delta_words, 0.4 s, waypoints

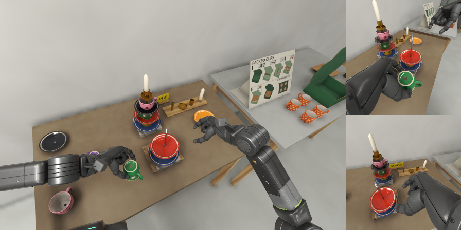R 146 535 368, -57 82 4, 7 0 100, 32, tips 15 15 124, 15 80 126, 6 43 75, -10 40 66, -21 39 60. L -94 602 251, 56 82 -12, -20 -1 -98, 33, tips 15 -14 124, 15 -79 125, 6 -45 63, -10 -42 56, -22 -42 51. Base. Camera 786, 8 76 64, 99 -10 0

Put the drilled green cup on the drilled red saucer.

R right 0 tipaway 0t500500500i500500500m500500500r500500500l500500501 L right 42 up 78 away 49 ccw 4 close 15t502478496i502523496m500500500r500500500l501501500 B500500500
